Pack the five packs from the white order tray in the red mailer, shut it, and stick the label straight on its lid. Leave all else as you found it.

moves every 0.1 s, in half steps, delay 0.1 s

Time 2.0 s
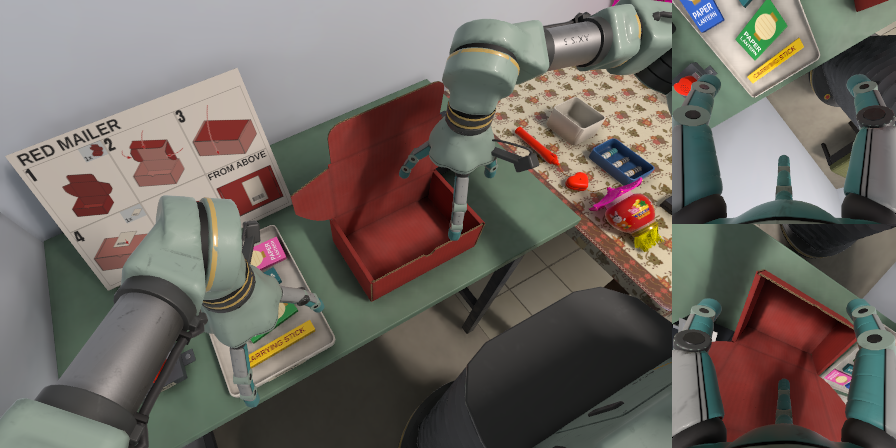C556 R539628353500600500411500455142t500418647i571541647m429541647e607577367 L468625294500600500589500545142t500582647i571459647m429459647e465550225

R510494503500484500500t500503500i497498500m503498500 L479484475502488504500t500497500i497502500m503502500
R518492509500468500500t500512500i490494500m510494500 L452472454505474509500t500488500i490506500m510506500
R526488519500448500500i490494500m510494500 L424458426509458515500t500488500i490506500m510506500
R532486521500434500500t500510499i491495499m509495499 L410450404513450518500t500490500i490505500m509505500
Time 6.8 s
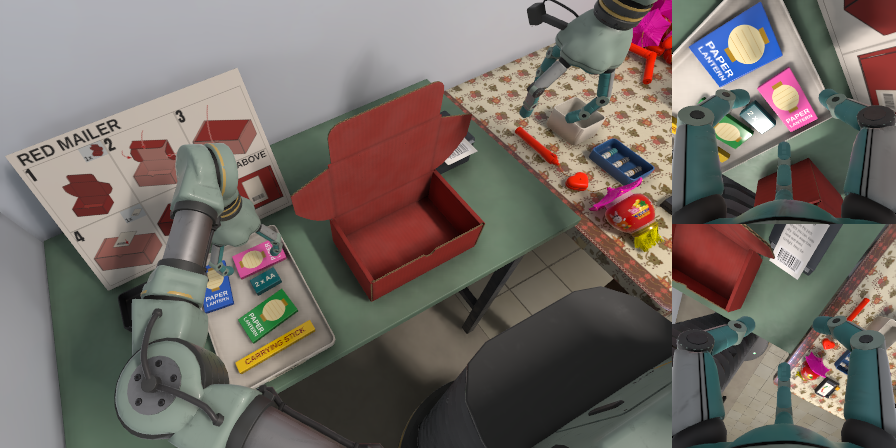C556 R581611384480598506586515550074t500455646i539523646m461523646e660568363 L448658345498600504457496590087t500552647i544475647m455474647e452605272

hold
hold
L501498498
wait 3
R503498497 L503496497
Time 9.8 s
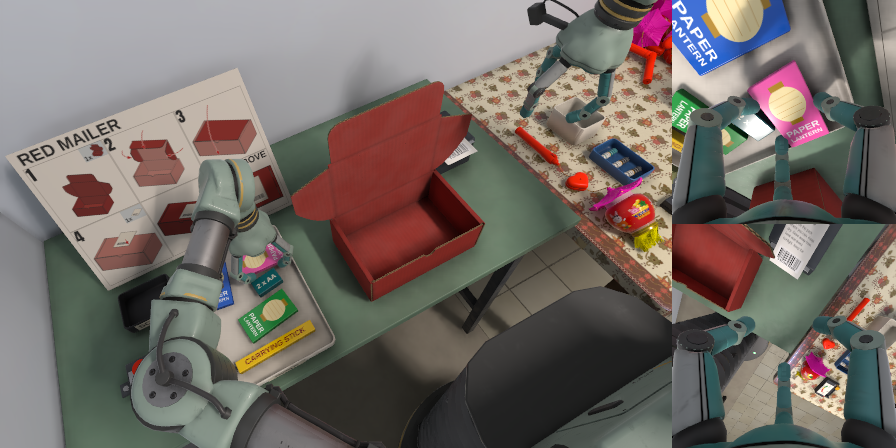C556 R581611384480598506586515550074t500455646i539523646m461523646e660568363 L452667344500600500455500589065t500545646i531479646m469478646e453610273

L620412437i496509498m503507499
L633422440498498499500
L642432448
L649444461498498499500
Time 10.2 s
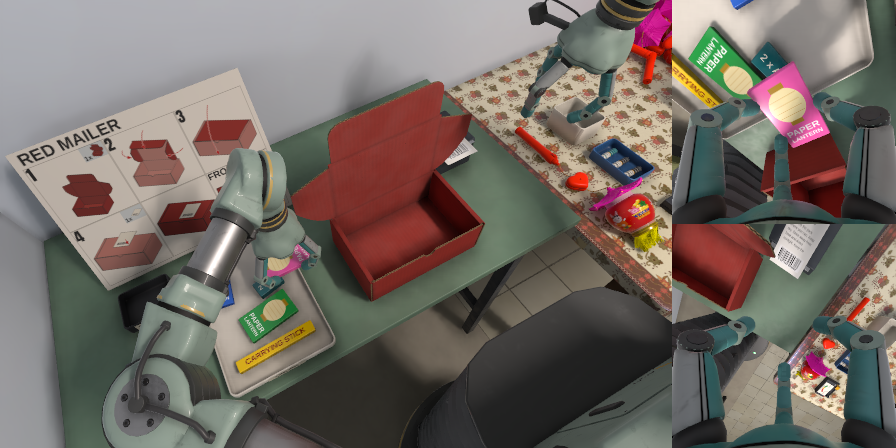C556 R581611384480598506586515550074t500455646i539523646m461523646e660568363 L468654336499600501455499589062t500545646i530478645m472479645e451604268

L656456479i496510498m502507499
L654468506
L650480531498498499500
L632490553i496511498
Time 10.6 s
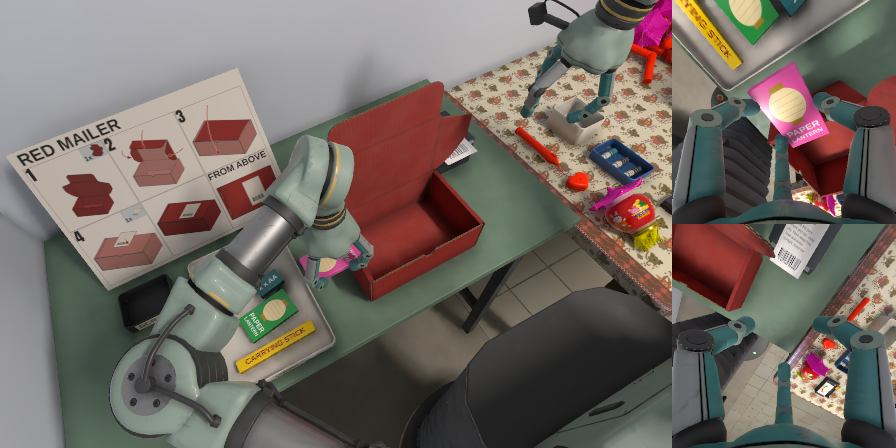C556 R581611384480598506586515550074t500455646i539523646m461523646e660568363 L493646331499600501454499589062t500545646i530478645m472480645e454601274

L612498565
L587504567
L565506563
L544504551
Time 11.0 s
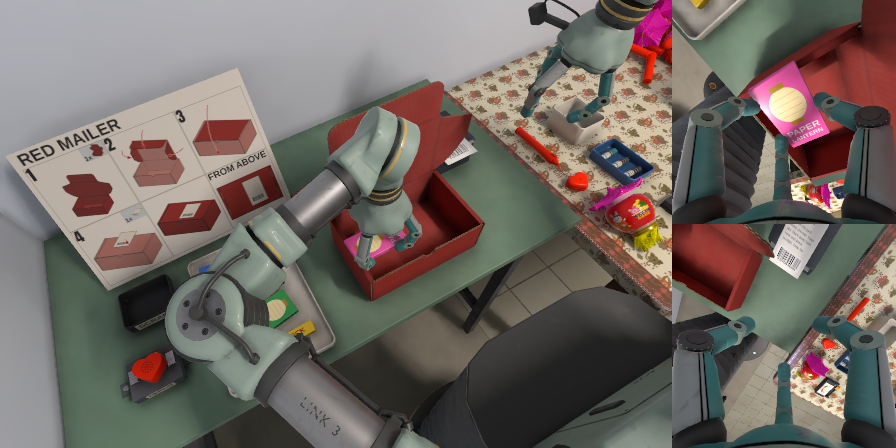C556 R581611384480598506586515550074t500455646i539523646m461523646e660568363 L511645340500600499453500588062t500545647i530479645m472480645e464600291

L528502538i497511499m501507500
L515500523e521512525
Le510508510
hold
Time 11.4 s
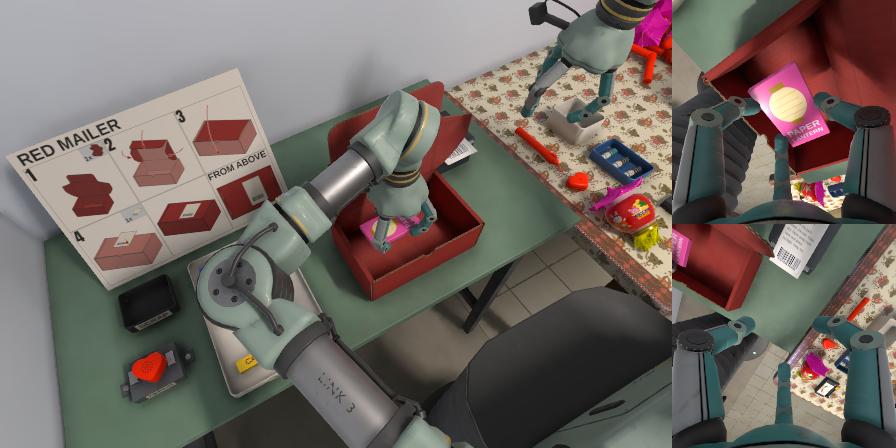C556 R581611384480598506586515550074t500455646i539523646m461523646e660568363 L517646347500600499453500588062t500546647i530479646m472480646e470601298

hold
hold
hold
Li497511498m500507499
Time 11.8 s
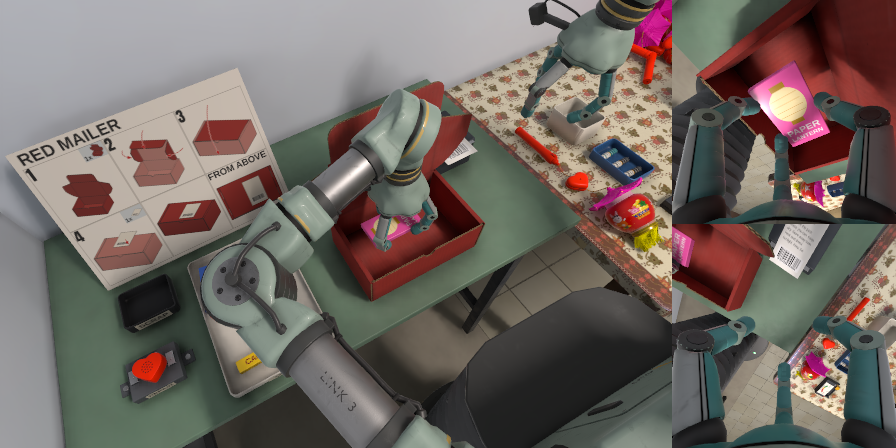C556 R581611384480598506586515549074t500455646i539523646m461523646e660568362 L518646348500600500453500588062t500546647i530479646m472480646e470601298

hold
hold
L498498496
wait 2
L500524497
L497550497502502501500m499508499
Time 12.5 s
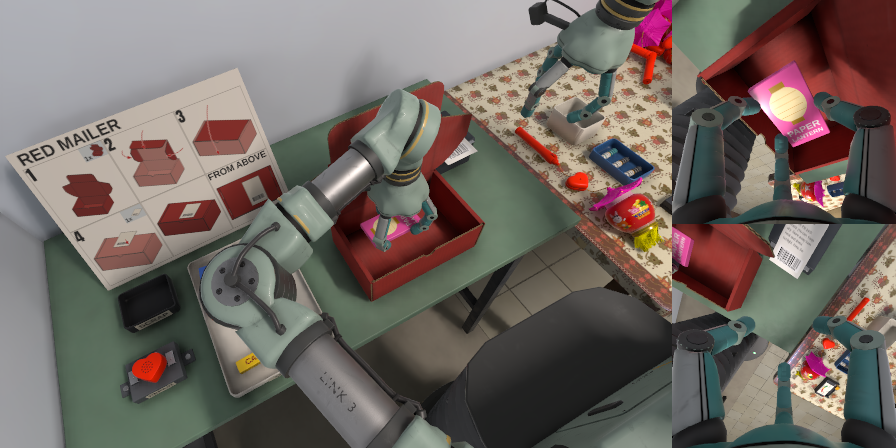C556 R581611384480598506586515550074t500455646i539523646m461523646e660568362 L517646348500600500453500588062t500546647i530479646m472480646e470601298

L497578497
L497592497
L498590499
L500582497
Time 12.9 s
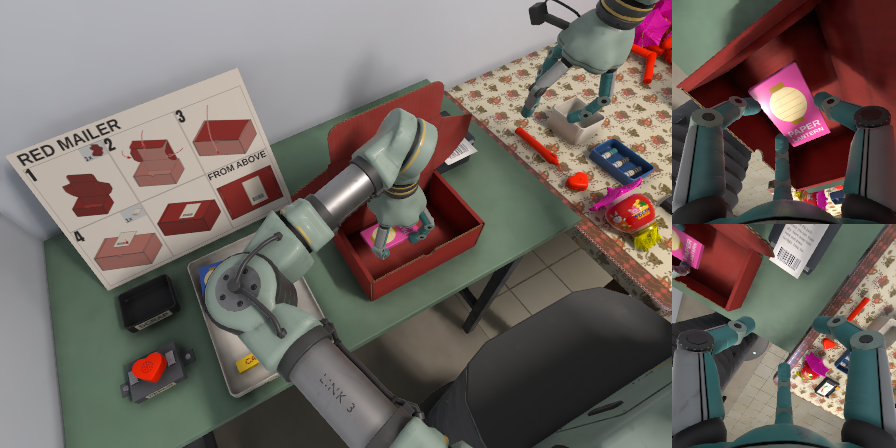C556 R581611384480598506586515550074t500455646i539523646m461523646e660568362 L517655348500600500454500589063t500546647i530479646m471480646e469608298

L500566497
L500550497t500490499i498508499m500504500
L500532497t500497500i499503500m500502500
L500518497t500501500i501500500m499500500
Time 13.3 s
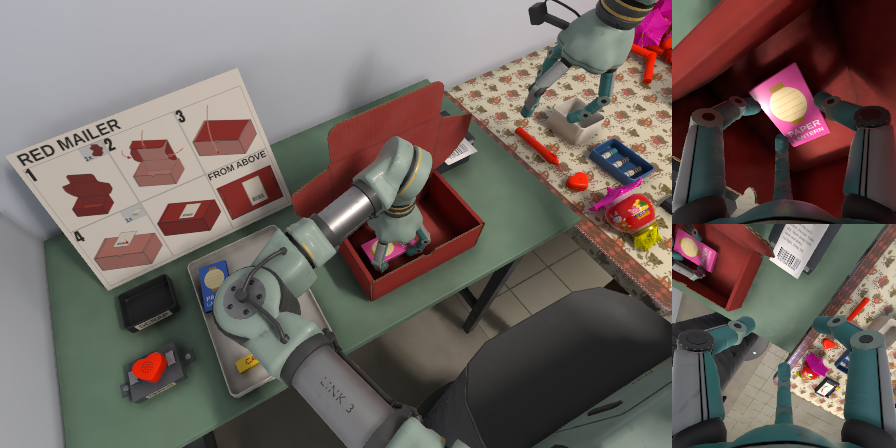C556 R581611384480598506586515550074t500455646i539523646m461523646e660568362 L517666348499600500454500589063t500546647i530479646m471480646e469615297

Lt500502500i502499500m498499500
Lt500502500i503498500m496498500
Lt500503500i504498500m495498500
Lt500507499i512495500m487495500
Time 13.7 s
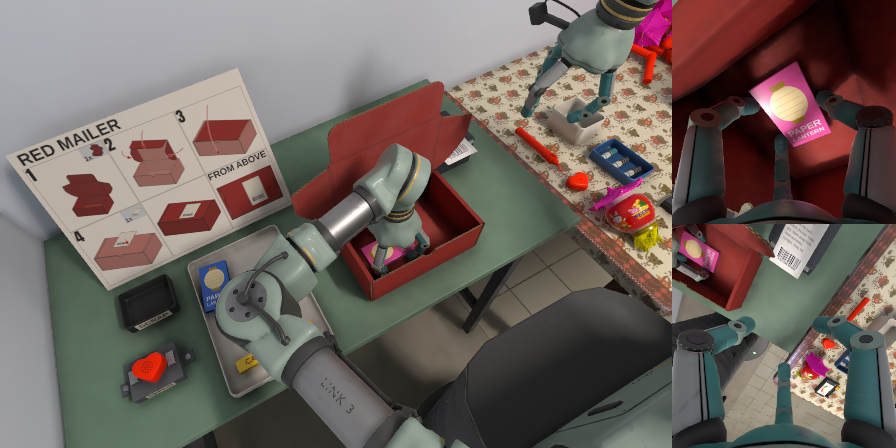C556 R581611384480598506586515550074t500455646i539523646m461523646e660568362 L517670348500600500454499589067t500549647i532478646m470479646e469617297

Lt500505500i511497501m488496501
Lt500501500
L500492497t500497500
L500466497i502500500m497500500
